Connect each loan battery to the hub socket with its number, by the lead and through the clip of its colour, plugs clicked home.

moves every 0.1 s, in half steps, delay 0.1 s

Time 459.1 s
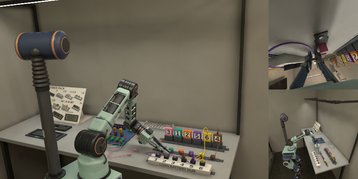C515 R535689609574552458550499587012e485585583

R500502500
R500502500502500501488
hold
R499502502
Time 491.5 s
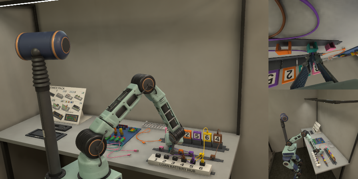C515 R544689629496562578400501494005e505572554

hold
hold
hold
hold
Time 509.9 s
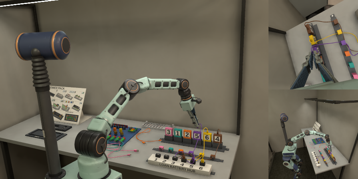C515 R585658634534594510453526415005e487586582

hold
hold
hold
R500502500
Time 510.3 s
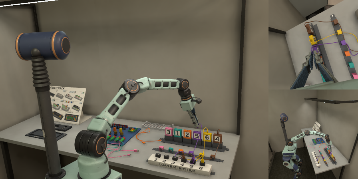C515 R585658634534594510453526415005e487586582

R500508500500498500500
R499514502
R498518499
R498520499
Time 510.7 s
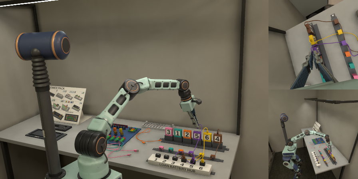C515 R585660634534594510454526415005e486586582

R498514499
R500508497
R500506497
hold
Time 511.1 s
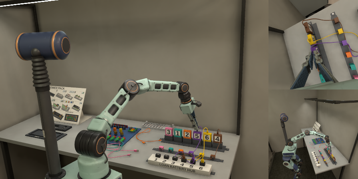C515 R585663634534594510454526415005e486586583

R498504499
R498502496
R497502495
R500502494
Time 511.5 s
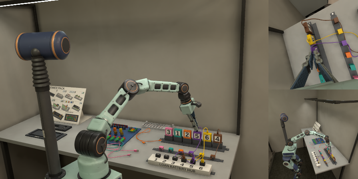C515 R584663633534594510454526415005e485586583

R503500497
R507500498
R508500499
R507500498498500499500
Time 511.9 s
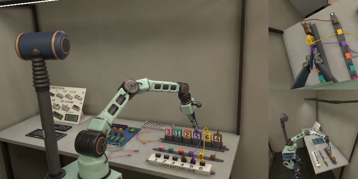C515 R585663633534594510454526415005e486586582

R504502501487500494500
R499502507475500489500e485550532
R498504509469500484500
R498504509469500484500e487570533
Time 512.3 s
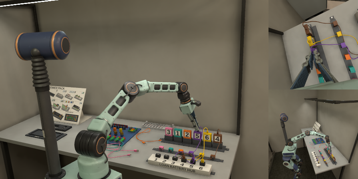C515 R585663634539592499455518412005e484594588

R498506509468500485500e501578523
R498508509471500485500e512572516
R496508507481500491500e510548504
R496508505e507522501
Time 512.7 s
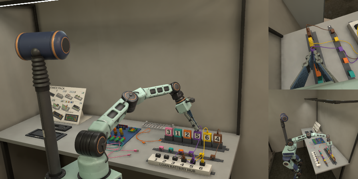C515 R584664636549585479456503410005e485608591

R497510503e500510500
R499512502e493506502
R499514502e495506503
R499516502
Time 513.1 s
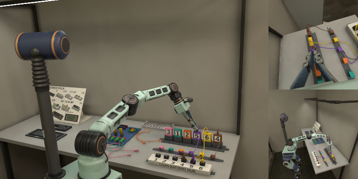C515 R584664636550584478456502410005e485610592

hold
hold
hold
hold
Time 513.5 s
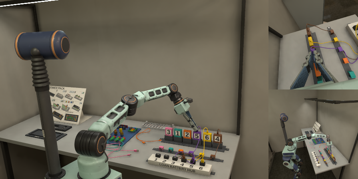C515 R583665636550584478456502410005e484610592

hold
hold
hold
hold
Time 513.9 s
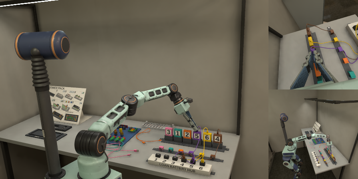C515 R583665636550584478456502410005e484610592

hold
hold
hold
hold
